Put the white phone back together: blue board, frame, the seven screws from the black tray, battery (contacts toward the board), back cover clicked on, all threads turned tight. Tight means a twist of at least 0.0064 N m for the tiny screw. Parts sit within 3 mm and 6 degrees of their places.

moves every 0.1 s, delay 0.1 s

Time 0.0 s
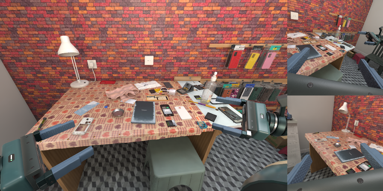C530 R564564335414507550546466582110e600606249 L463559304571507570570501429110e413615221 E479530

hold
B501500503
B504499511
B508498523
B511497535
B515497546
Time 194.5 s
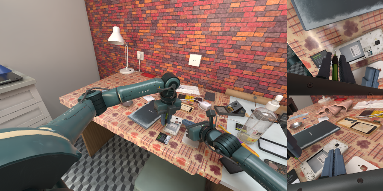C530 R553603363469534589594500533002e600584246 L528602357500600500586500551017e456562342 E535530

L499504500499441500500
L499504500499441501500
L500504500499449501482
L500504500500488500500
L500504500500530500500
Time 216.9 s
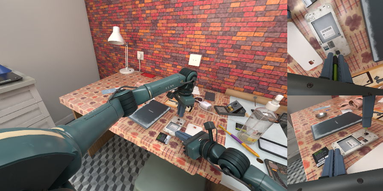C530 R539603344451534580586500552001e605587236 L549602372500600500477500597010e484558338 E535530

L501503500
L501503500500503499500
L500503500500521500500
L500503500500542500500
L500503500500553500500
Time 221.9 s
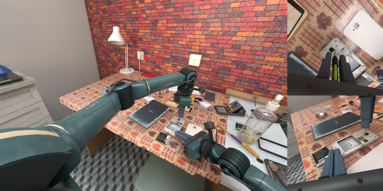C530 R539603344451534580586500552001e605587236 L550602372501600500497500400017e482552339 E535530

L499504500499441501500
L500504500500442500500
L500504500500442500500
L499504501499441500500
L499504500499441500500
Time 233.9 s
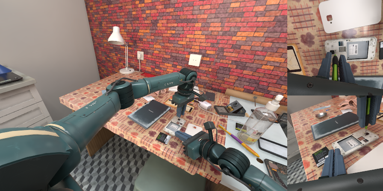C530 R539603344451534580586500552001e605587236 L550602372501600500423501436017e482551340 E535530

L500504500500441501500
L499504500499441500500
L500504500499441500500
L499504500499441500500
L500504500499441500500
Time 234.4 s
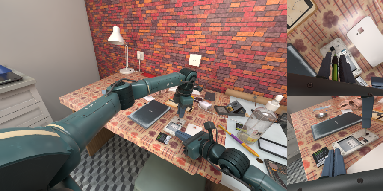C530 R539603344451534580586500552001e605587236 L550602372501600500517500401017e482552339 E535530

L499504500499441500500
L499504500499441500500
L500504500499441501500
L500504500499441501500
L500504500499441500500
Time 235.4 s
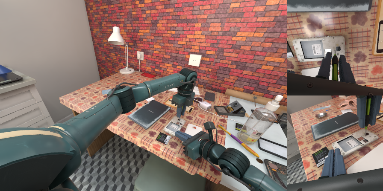C530 R539603344451534580586500552001e605587236 L550602372501600500570499571017e483556339 E535530

L499504500499441500500e501504500
L499504501499441500500e501506499
L500504500499449500482
L500504500500487501500
L499504500500529501500
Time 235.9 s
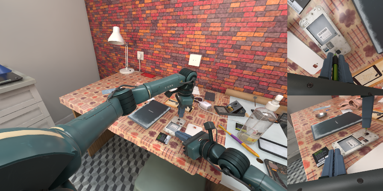C530 R539603344451534580586500552001e605587236 L550602372501600500494500600011e483558338 E535530

L499504500500553500500
L499504500500558500500
L499504500500559501500
L500504501501559501500
L500504501500559500500
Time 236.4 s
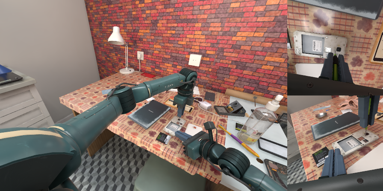C530 R539603344451534580586500552001e605587236 L550602372500600500576500565010e483556339 E535530

L499504501500559500500
L499504501501559500500
L500504501501559500500
L500504501501559500500
L500504501501559500500
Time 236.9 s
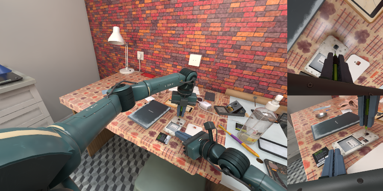C530 R539603344451534581586500552001e605587236 L550602372500600500594500466010e483554339 E535530

L500504501501559500500
L500504501500559500500
L500504501500559500500
L500504500501559500500
L501503500501559500500
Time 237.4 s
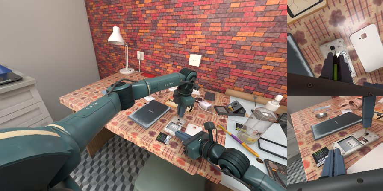C530 R539603344451534580586500552001e605587236 L549602372500600500507500400010e482552340 E535530

L501503500500559500500
L500503500500559500500
L500503500500559500500
L500503500500559500500
L501503500500559500500
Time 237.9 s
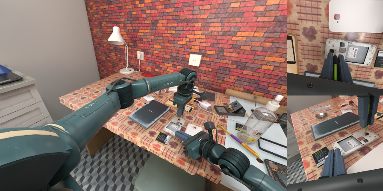C530 R539603344451534580586500552001e605587236 L549602372500600500417500444010e482551340 E535530

L500503500500559500500
L500503500500559500500
L500503500501559500500
L500503500501559500500
L500503500500559501500
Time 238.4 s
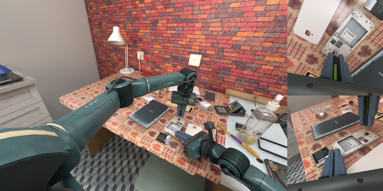C530 R539603344451534580586500552001e605587236 L550603372501600501410500544010e482550340 E535530

L500503500500555501500
L500503500500536500500
L500503500500515500500
hold
hold
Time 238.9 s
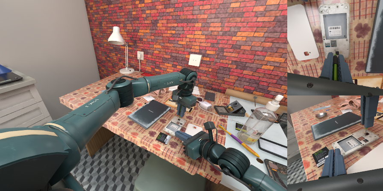C530 R539603344451534580586500552001e605587236 L550603372500600500444500583010e482549340 E535530

hold
hold
L499503500500477500510
L499504500500454500507
L500504500499442500500
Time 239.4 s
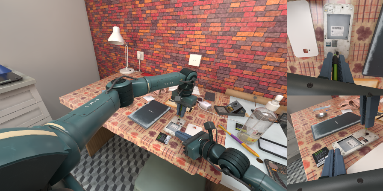C530 R539603344451534580586500552001e605587236 L550603372500600501422500562021e482550340 E535530

L500504500499441500500
L499504500499441500500
L499504500499441500500
L499504500499441500500
L500505500499441500500e500507499
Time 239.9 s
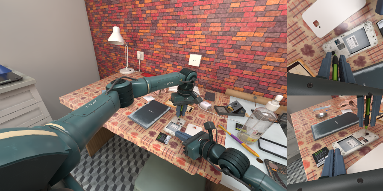C530 R539603344451534580586500552001e605587236 L550603372501600500407501464017e482550340 E535530

L499505500499441500500e502508500
L499505500499441500500
L499505500499441501500
L500505500499441501500
L500505500499441500500
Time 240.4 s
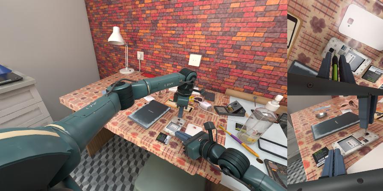C530 R539603344451534580586500552001e605587236 L550603372500600500485500401017e482552339 E535530

L499505500500440500500
L499506500499441500500
L500506500499441500500
L500506500499441501500
L499506500499441501500
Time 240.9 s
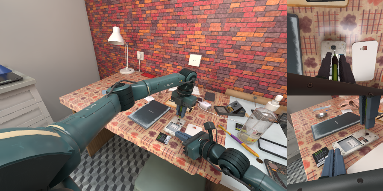C530 R539603344451534581586500552001e605587236 L550603372501600500578500438017e482553339 E535530

L499506500499441500500
L499506501499441500500
L499507500499441501500
L499507500499441501500
L499507500499441501500
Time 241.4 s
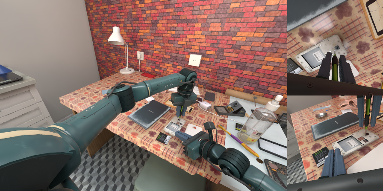C530 R539603345451534581586500552001e605587236 L550603372501600500596499527017e483554339 E535530

L499507500499441500500
L500507500499441500500
L499507501499441500500
L499507500499441501500e502510497
L499508500499448501482
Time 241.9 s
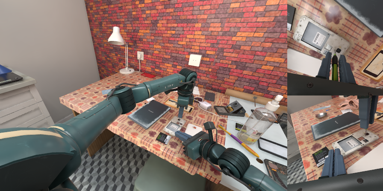C530 R539603345451534581586500552001e605587236 L550603372501600501525499597017e483556339 E535530

L499508500499487501500
L499508500500530501500
L499508500500553501500
L499508500500558501500
L499508501500559500500
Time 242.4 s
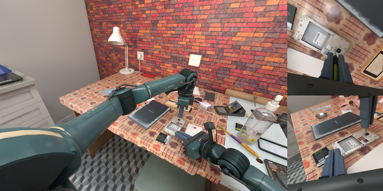C530 R539603345451534581586500552001e605587236 L550603372500600501543499590010e483557339 E535530

L499508501500560500500
L499507501500559500500
L499507501501559501500
L499507501501559500500
L500507501501559500500
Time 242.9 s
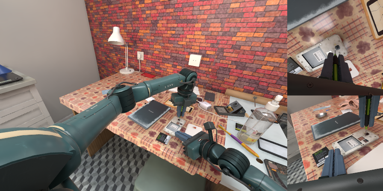C530 R539603345451534581586500552001e605587236 L550603372500600500600500507010e483555339 E535530

L500507501501558500500
L500507501501559500500
L500507501500559500500
L500507501500559500500
L501507501501559500500
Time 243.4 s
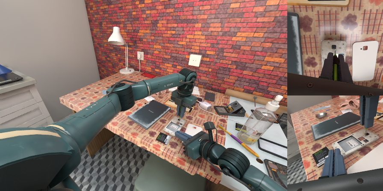C530 R539603345451534581586500552001e605587236 L549603372500600500557500418010e482553339 E535530

L501507500501560500500
L501507500501560500500
L501507500500559500500
L500507500500559500500
L500507500500559500500
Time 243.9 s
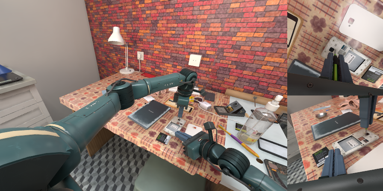C530 R539603345451534581586500552001e605587236 L549603372500600501448501415010e482551340 E535530

L500507500500560500500
L500507500500559501500
L500507500500559501500
L500507500500559501500
L500507499500560501500
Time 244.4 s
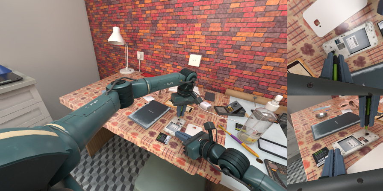C530 R539603345451534581586500552001e605587236 L550603373501600501400501492010e482551340 E535530

L500507499500559501500
L499507500500559501500
L499507500500556501500
L499507500500537500500
hold
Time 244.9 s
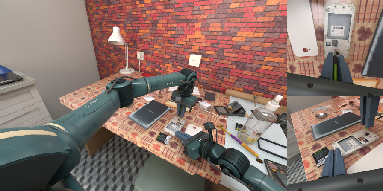C530 R539603345451534581586500552001e605587236 L550603372501600501440500580010e482550340 E535530

L499507500499503501500
hold
hold
R492503513
R485505525
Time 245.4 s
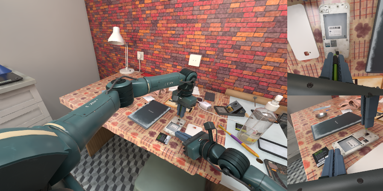C530 R539603345452534581586500552001e605587236 L550603372501600500444500583010e482550340 E535530

R482506528e482495528
R486506523e486494522
R492506514e490497513
R497507507e494500505
R500507503e497502501
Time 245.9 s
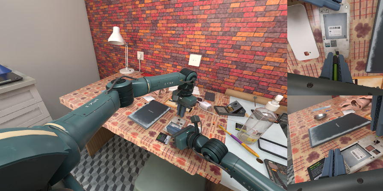C530 R532606356451534580586500552001e598585247 L550603372501600500444500583010e482550340 E535530

R500506501e499502500
R500504500e500501500
hold
hold
R500503500
R500505500499499500500
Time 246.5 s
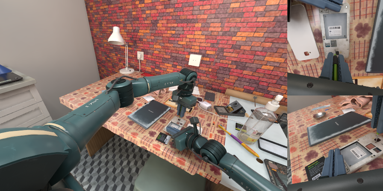C530 R532607356451534580586500552001e597586247 L550603372501600500444500583010e482549340 E535530

R500504501
R500502502
R499502502
hold
R500502501
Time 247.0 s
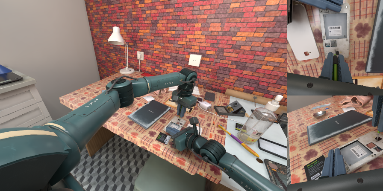C530 R531609356451535580585500552001e597585248 L550603372501600500444500583010e482549340 E535530

hold
R500502500
hold
hold
R500502500500500499511
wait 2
R501502501
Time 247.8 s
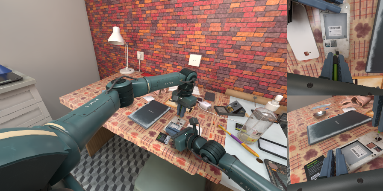C530 R531609356451534580585499552010e597585248 L550603372501600500444500583010e482549340 E535530

hold
hold
hold
R505495493 L499501500
R508490488499501501500 L499495500
R507490490 L499494500
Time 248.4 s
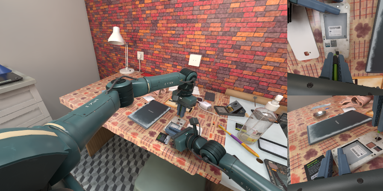C530 R533607354451535580585500552012e599586245 L550603372500600500444500583010e482549340 E535530

Le500488501
Le500485501
Re500499499 L500499501e499484500
R502498496500500500506e500499500 L500498500e499487500
R512495484498501501500e512500485 L500496500e499491500
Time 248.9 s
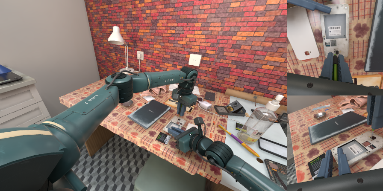C530 R534606352451535580586501552012e600586244 L549601372500600500444500583010e482543340 E535530

R520492475495502503500e520498477 L500494499500494500500
R520494478489504505500 L498495497500476500500
R514498487485506507500 L495498496500458500500
R512500492484507508500 L494500496500448499500
R512501492484508508500 L494500495499445499500
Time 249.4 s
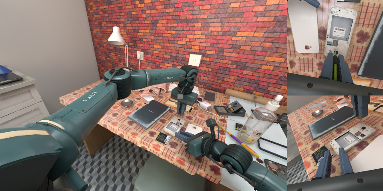C530 R542603343454544577588516544018e607584236 L548599371500600500416500554010e479541341 E535530

R513500493484509507500 L494500494499444500500
R513500493484509507500 L494500494499445500500
R514501493484509507500 L494500494499445500500
R514501492484510507500 L494500494499444500500
R513501492484511506500 L494500494499444500500e491493501
